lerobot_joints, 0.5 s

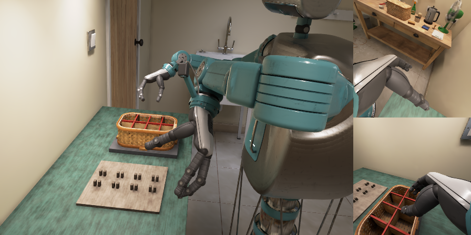R joints 25 61 -16 100 86 -53 23, 507 -310 188, 0 61 -79, 100 2 2, 48, tips 15 15 125, 21 79 126, 3 78 125. L joints 127 63 -121 144 -106 115 51, 370 380 298, 72 31 -62, 62 -69 38, 96, tips 15 12 123, 21 -106 124, 4 -106 125. Torso joints 353. Base. Camera 325 898 623, 5 -92 -39, -99 -8 7
{"right_j1.pos": 24.7, "right_j2.pos": 60.6, "right_j3.pos": -16.0, "right_j4.pos": 100.3, "right_j5.pos": 85.7, "right_j6.pos": -52.9, "right_j7.pos": 23.0, "right_grip.pos": 50, "right_thumb_x.pos": 14.8, "right_thumb_y.pos": 15.2, "right_thumb_z.pos": 124.7, "right_index_x.pos": 20.7, "right_index_y.pos": 78.9, "right_index_z.pos": 125.6, "right_middle_x.pos": 3.5, "right_middle_y.pos": 78.2, "right_middle_z.pos": 125.1, "left_j1.pos": 127.0, "left_j2.pos": 62.7, "left_j3.pos": -120.7, "left_j4.pos": 143.8, "left_j5.pos": -106.4, "left_j6.pos": 115.2, "left_j7.pos": 50.5, "left_grip.pos": 100, "left_thumb_x.pos": 15.1, "left_thumb_y.pos": 12.0, "left_thumb_z.pos": 123.1, "left_index_x.pos": 21.2, "left_index_y.pos": -105.6, "left_index_z.pos": 124.2, "left_middle_x.pos": 4.1, "left_middle_y.pos": -106.2, "left_middle_z.pos": 125.3, "t1.pos": 353.1, "forward.pos": 0.0, "left.pos": 0.0, "turn_left.pos": 0.0}

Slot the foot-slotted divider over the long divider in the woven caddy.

{"right_j1.pos": 26.4, "right_j2.pos": 62.8, "right_j3.pos": -14.0, "right_j4.pos": 99.4, "right_j5.pos": 89.3, "right_j6.pos": -55.8, "right_j7.pos": 22.0, "right_grip.pos": 54, "right_thumb_x.pos": 14.8, "right_thumb_y.pos": 13.2, "right_thumb_z.pos": 124.6, "right_index_x.pos": 20.6, "right_index_y.pos": 80.1, "right_index_z.pos": 125.5, "right_middle_x.pos": 4.5, "right_middle_y.pos": 80.2, "right_middle_z.pos": 125.1, "left_j1.pos": 127.0, "left_j2.pos": 62.7, "left_j3.pos": -120.7, "left_j4.pos": 143.8, "left_j5.pos": -106.3, "left_j6.pos": 115.2, "left_j7.pos": 50.5, "left_grip.pos": 100, "left_thumb_x.pos": 15.1, "left_thumb_y.pos": 12.0, "left_thumb_z.pos": 123.1, "left_index_x.pos": 21.2, "left_index_y.pos": -105.6, "left_index_z.pos": 124.3, "left_middle_x.pos": 4.1, "left_middle_y.pos": -106.2, "left_middle_z.pos": 125.3, "t1.pos": 353.0, "forward.pos": 0.1, "left.pos": -0.1, "turn_left.pos": 0.0}
